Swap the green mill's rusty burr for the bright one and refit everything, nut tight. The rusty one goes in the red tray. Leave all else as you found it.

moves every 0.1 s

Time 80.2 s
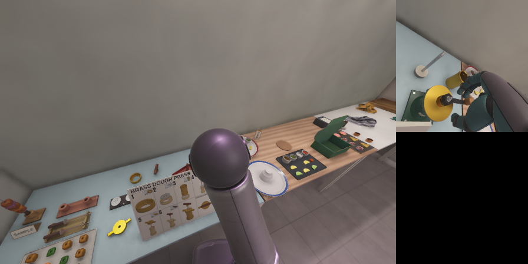C539 R532658374520598506504493600038t515520624i523573626m506573625r490541563l479539558e507543288

R519505466497493506500r500500502l500500501
R519510466497493506500l500500501e562484496
R518513467497493507500r500499501e556490499
R517517467497493507500r500499501
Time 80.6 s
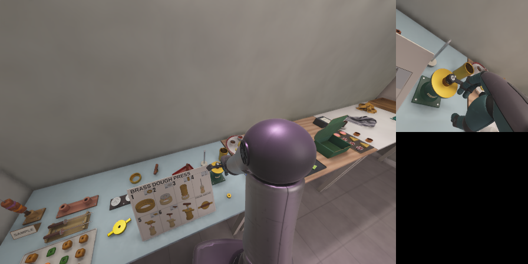C539 R538662363512599504496497600038t515520624i523573626m506573625r490541565l478539560e528537287

R517521467497493507500
R517530466498493507500e542506515
R517539467498493507500e538514529
R514549470498494506500
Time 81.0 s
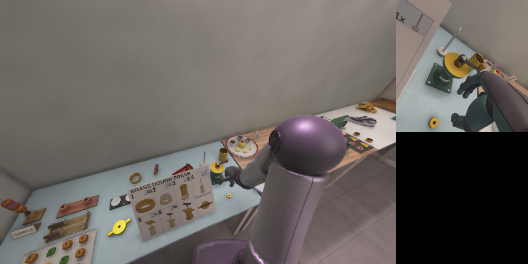C539 R543673351504600502488499599038t515520624i523573626m506573625r490540566l478539560e543539291

R511553477498495505500
R508552484
R505545491499498502500
R503533495
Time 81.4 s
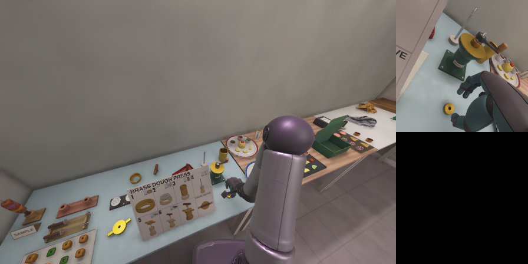C539 R545691346500600500484500599038t515520624i523573626m506573625r490540566l478539560e551550310

R502522497
R501511498
hold
hold
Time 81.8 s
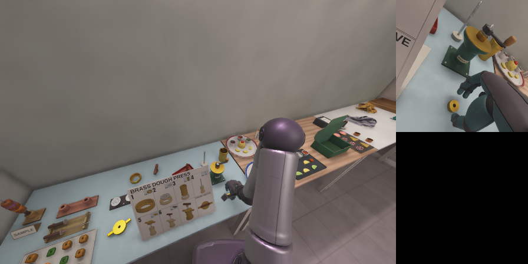C539 R546695346500600500484500599038t515520624i523573626m506573625r490540566l478539560e552556316

hold
R500505500
R500511500
R500516499
R500515499
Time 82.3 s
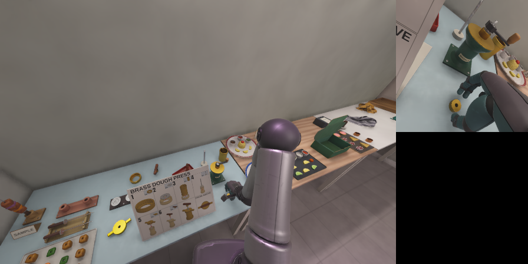C539 R546698346500600500484500599038t515520624i523573626m506573625r490540566l478539560e552559319

R500510499
R500505499
hold
hold
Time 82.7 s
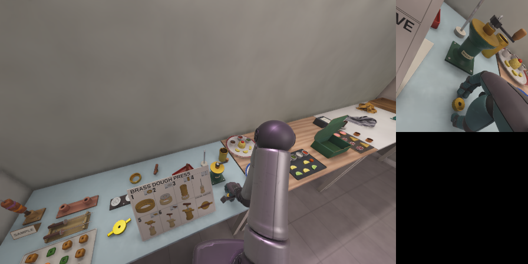C539 R545701346500600500484500599038t515520624i523573626m506573625r490540566l478539560e552562322

hold
Rt500504500i500495500m500495500
hold
Rt500504500i500494500m500495500
Rt500503501i500494500m500495500
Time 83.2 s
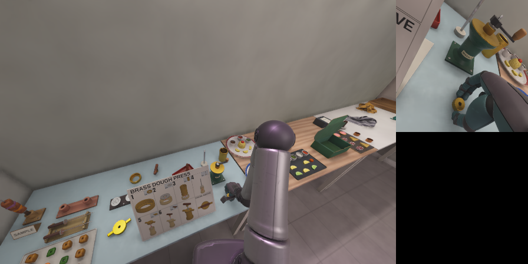C539 R545701346500600500484500599028t515524624i523567626m506568625r490540566l478539560e552562322

Rt500503501i500494500m500495500
Rt500504500i500494500m500495500
Rt500506500i500494500m500495500
Rt500501500i500499500m500497500
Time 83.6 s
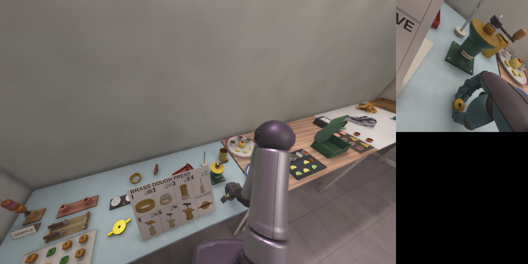C539 R545701346500600500484500599021t515526625i524562626m506563626r490540566l478539560e552562322

Rt501512497i499495498m500496498r500500499l500500499
Rt502523492i498490496m499491495r500500497l501500497
Rt503530488i498486494m499487493
Rt503528490r500500497l501501497
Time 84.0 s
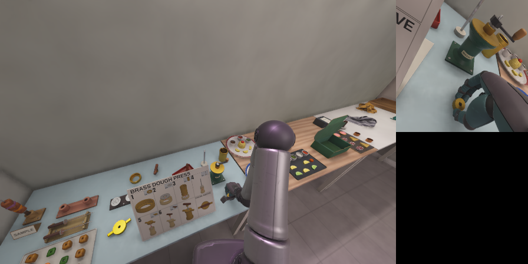C539 R545701346500600500484500599017t514530624i524561625m506562625r490540563l479539557e552562322

R501496499t504528490i498485495m500486494r500500497l501501497
R501492499
R500482500r500500497l500500498
R499470501501499500500
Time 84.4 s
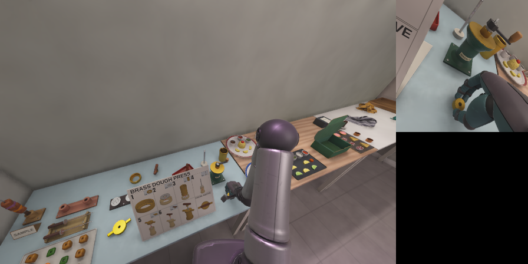C539 R545698346500600500484500599017t514529624i525561626m506562625r490540559l479540554e552559319

R497457504500497500500r500501497l500500498
R495446508500494500500
R493444513500490500500
R491450517500487500500i497485494r499501499l500501499
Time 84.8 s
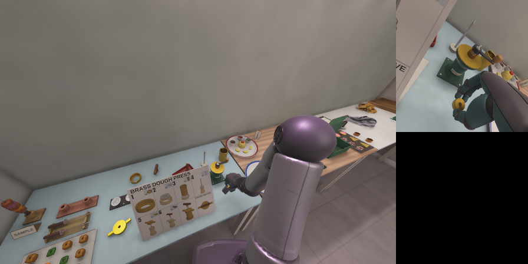C539 R543680349499600500475500597017t514529624i525561626m506562625r490541557l479540552e552545302

R490458521500485500500
R491468521500486500500
R493476519500488500500r500501499l500501499e531500480
R494482517501489500500
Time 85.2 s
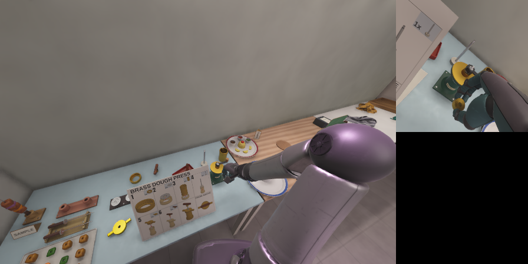C539 R540669356500600500460500592017t514529624i525560625m506562625r490542556l478541551e562541289

R493484517501489500500
R489484520501486500500
R486483525500482500500
R484482529500479500500
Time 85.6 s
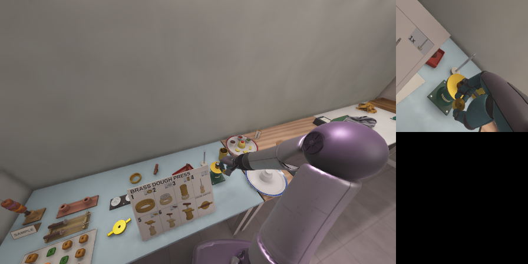C539 R536663365500600501444499583017t514529624i525560625m506562625r490543556l478542551e559541290

R484482531499478500500
R484484530499478500500t505528489
R485487529500479500500
R488493524500483500500
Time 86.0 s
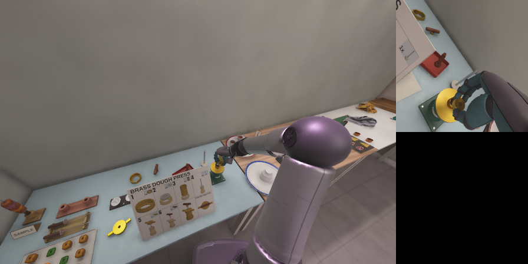C539 R531658375500600500425500566017t515529624i525560625m506562625r490543556l478542551e554543297

R492499517500488500500
R495502509
R498501503501497500500
hold
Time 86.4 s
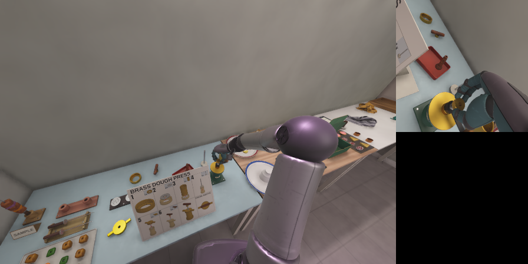C539 R529659379500600500419500559017t515529624i525561625m506562625r490543556l478542551e554546302

hold
hold
R500503499
R499506499e505504504
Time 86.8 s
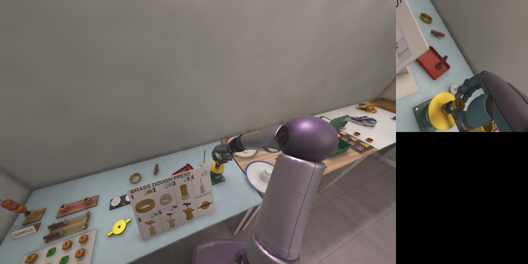C539 R529659379500600500419500559017t515529624i525561625m506562625r490543556l478542551e554546302

R499509498e506505506
R500509498e506505506
R501508499
R500507499500501500500
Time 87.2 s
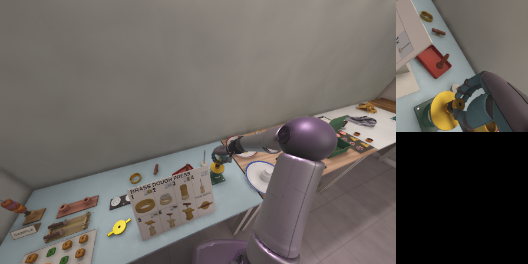C539 R529663379500600500419500559017t515529624i525561625m506562625r490543556l478542551e556547304

R500505499500506500500
R500502499500514500500
R500500499500527500500
R500500499500538500500
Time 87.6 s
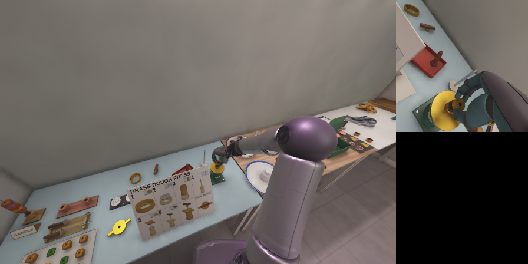C539 R529664379500600500433500575017t515529624i525560625m506562625r490543556l478542551e555546303

R500500499500546500500
R500500499500549500500
R500500499500544500500
R500500499500537500500
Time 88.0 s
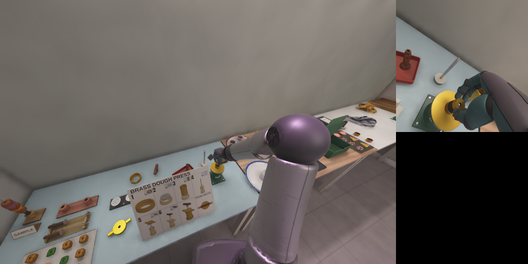C539 R529664379499600500482500598017t515529624i525560625m506562625r490543556l478542551e546543299

R500500499500526500500t506528489i496484494e457497497
R500499499500517500500e463499497
hold
hold
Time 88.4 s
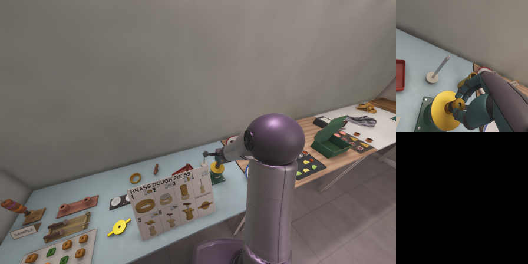C539 R529664379499600500502500600017t516529624i524561625m506562625r490543556l478542551e534542298

hold
hold
R500500499t503522493i498488496m500490496e510500501
Rt501507498i499496499m500497499
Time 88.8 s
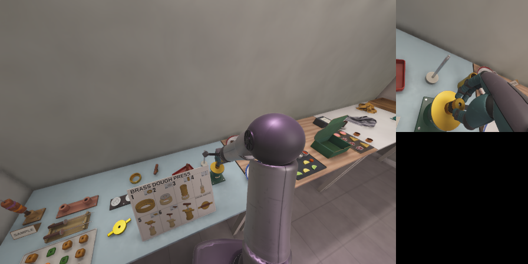C539 R529664379500600500502500600018t515529624i524561626m506562625r490543556l478542551e534542298

Rt500499500i500501500m500501500
Rt500497500i500503500m500503500
Rt501496500i500505500m500505500
Rt500492500i500511500m500510500r500500503l500499504
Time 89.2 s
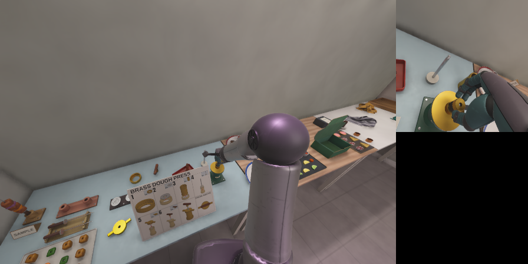C539 R529664379499600500502500600026t516525624i524566626m506567625r490543556l478542551e536542298

Rt500495500i500509500m500508500r500499504l500499503
Ri500505500m500504500r500498507l501498506
Rr500499504l500499503
Rt500501500m500499500r500501503l500500503
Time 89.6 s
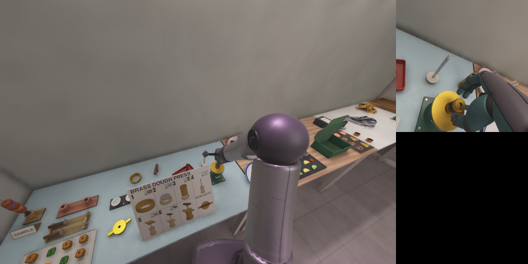C539 R529664379499600500502500600037t515521624i524573626m506573625r490541563l478540557e536542298

R501500500r500500502l500500502
R501500505r500500502l501499502
R501501511l501500501
R498501512r500499501l501500501
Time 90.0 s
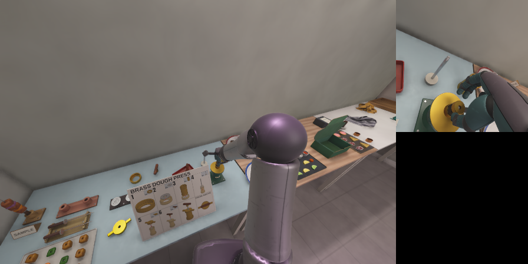C539 R529664382499600500502500600038t515519625i524573626m506572625r490541565l479539559e536542299

R495500509r500499501
R493499508r500499501
R494499509t501507500e499503506
R497499511t501509499e499504506
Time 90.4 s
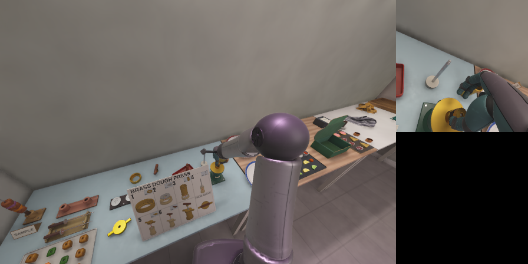C539 R526664384499600499502501600044t516514625i524573626m506572625r490540566l479539559e539544302

R501499511t500512499e502504506
R506499511t498513499e509504506
R510499509t496512498e510503505
R514499505t494508498e510502503
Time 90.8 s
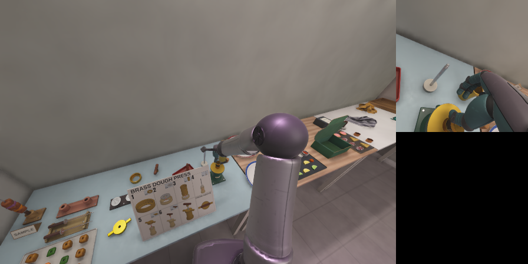C539 R527664388499600500502500600031t521526624i524573626m506572625r490540566l479539559e541545304

R515499501501500499500t491505499e508501501
R514500496t491499500
R512500492t492494501
R509500489500500500500t495491502
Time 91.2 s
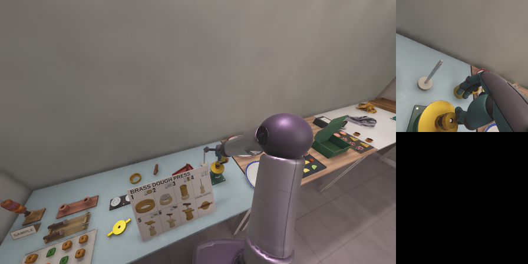C539 R531664387500600500502500600024t512533622i524573626m506572625r490540566l479539559e543545303

R505500488t497488502
R500501487t500486502
R496501488t502487502
R492500490t505490501
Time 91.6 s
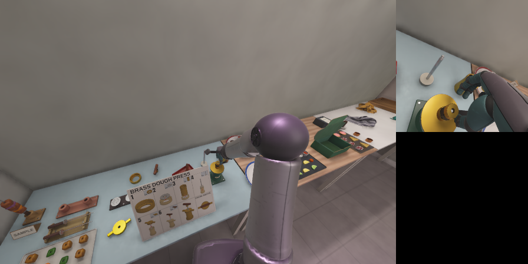C539 R531665384500600500502500600038t508520624i524573626m506572625r490540566l479539559e539544302

R490499492t507494501
R492499489t508497501e472497492
R495498485t507501500e467497489
R499497487t504504500e474497491
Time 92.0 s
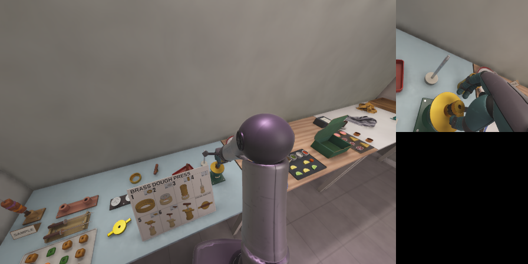C539 R529664380500600500502500600041t516516625i524573626m506572625r490540566l479539559e530543299

Rt500505500e488498495
Rt499505500
Rt498503500
hold
R500500500
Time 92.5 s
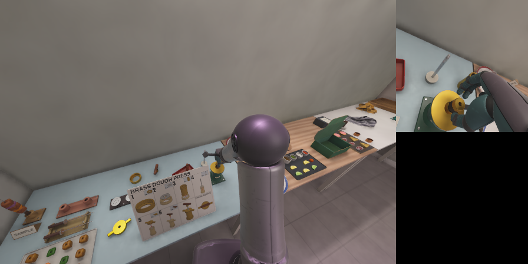C539 R529664379500600500502500600036t515521625i524573626m506572625r490540566l479539559e527542298

R500501505e511502506
R500502511500499500500e524504510
R497501511500495500500e535504511
R493500508500490500500e541504509
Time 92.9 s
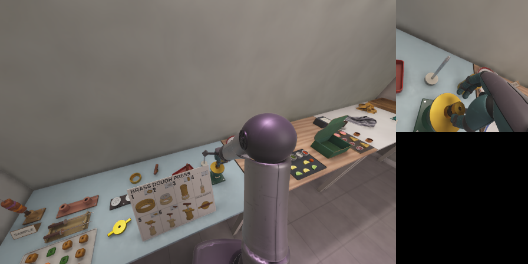C539 R529665382500600500500500600040t514518625i524573626m506572625r490540566l479539559e534543300

R490500507500486500500t501504499e547506509
R490500509500485500500t501506499e553511510
R493499510501484501500t501509499e558515510
R497499511501484501500t500511499e561520509
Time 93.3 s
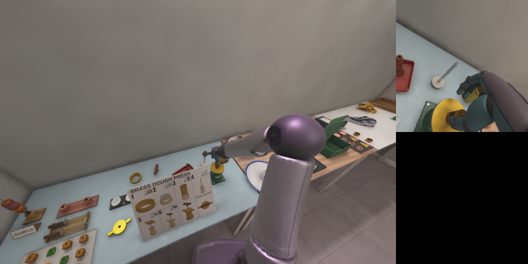C539 R525665385500600499483501599043t517514625i524573626m506572625r490540566l479539559e551546304

R502499510501484501500t498512499e562524508
R506499509500484500500t495511498
R510499505500484500500t493507499
R511500501500484500500t491502499
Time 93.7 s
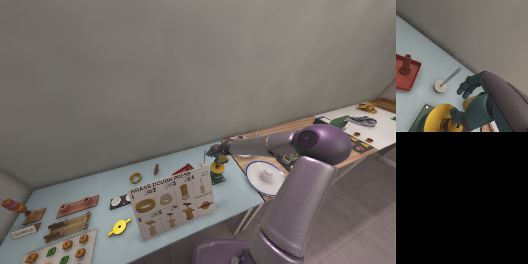C539 R525665388500600500465500594027t520530623i524573626m506572625r490540566l479539559e572555305

R511500495500484500500t491497500
R509501491500484500500t492492501
R506501488500484501500t495488502
R502501486500484501500t499486503
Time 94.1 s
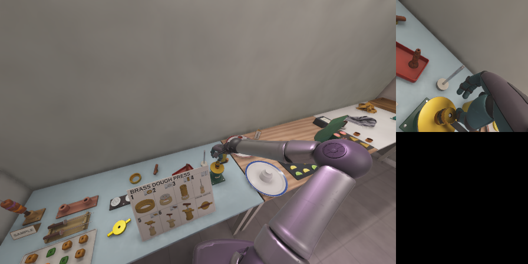C539 R528664386500600500448500586027t510530622i524573626m506572625r490540566l479539559e589565303

R498501485500484501500t502487502
R494501485500484500500t504490502
R490500487500484500500t506494501
R488500489500484500500t507497501
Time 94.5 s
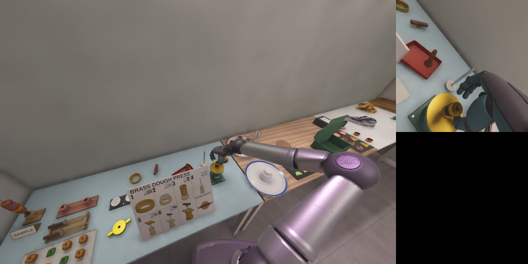C539 R527665382500600500433500574042t510516625i524573626m506572625r490540566l479539559e598575302

R487500487500484500500t507501500e516526502
R489500484500484500500t506504500
R499500487500485500500t503505500
R510499493500485500500t499505500
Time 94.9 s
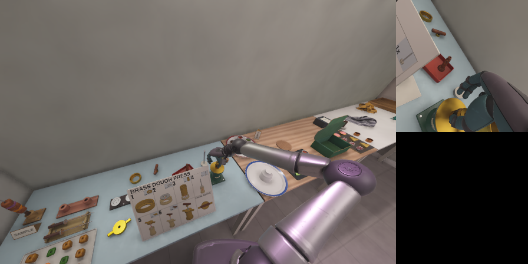C539 R523665377500600500420500560040t517517625i524573626m506572625r490540566l479539559e603583302

R517499502500485501500
R517498506500485501500
R511498506
R505498503500495500500
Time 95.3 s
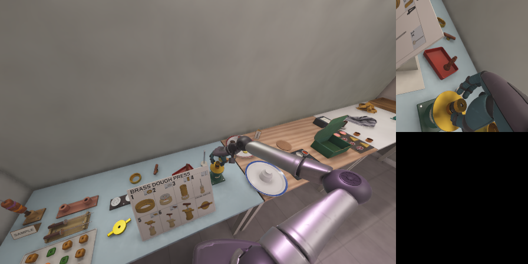C539 R528665379499600500411499545037t516521625i524573626m506572625r490540566l479539559e608594301

R501499500
hold
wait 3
R499500500
hold
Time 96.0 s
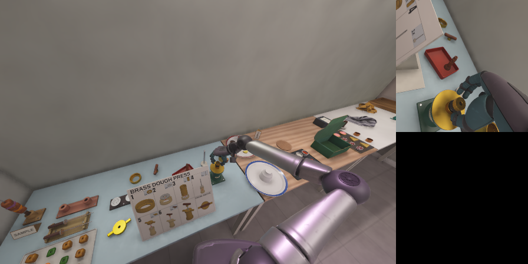C539 R529665379499600500410499544037t516521625i524573626m506572625r490540566l479539559e608594301

hold
hold
R494499502
R488499504
R486500502
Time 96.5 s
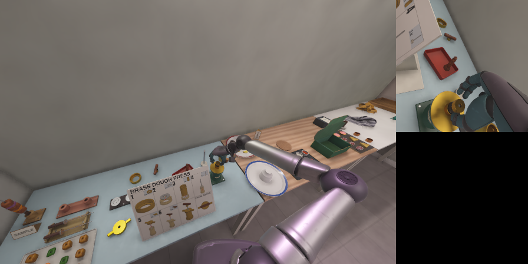C539 R527665380499600500410499544037t516521625i524573626m506572625r490540566l479539559e607594303

R488500497
R489500495t500505499
R488500496t501508499
R488500499t501510499
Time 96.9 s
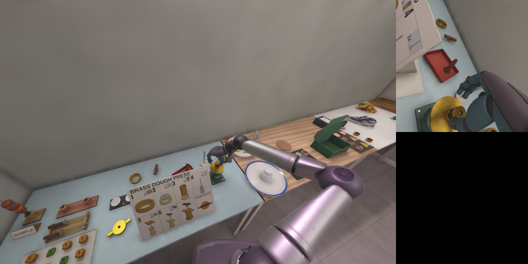C539 R524665379500600500410500544044t514513625i524573626m506572625r490540566l479539559e605592305

R488500503t501513499e494502509
R490500506t499515498e495505509
R493500510t497516498
R497500511t493513498
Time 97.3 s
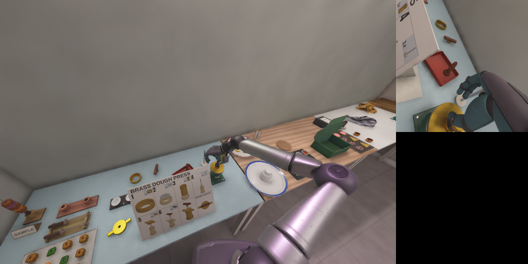C539 R520665381500600500410500545035t522522624i524573626m506572625r490540566l479539559e604593307

R501499513t491508498
R501500514t491502499
R501500515500499500500t493497500
R507500511t498493501
